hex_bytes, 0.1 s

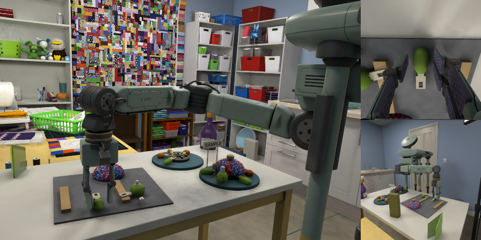R -190 326 652, 0 100 0, -91 0 -42, 40. Base. Camera 365, 1 18 98, 100 -5 0

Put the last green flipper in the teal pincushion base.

8017FF82E800800800AAD800800800
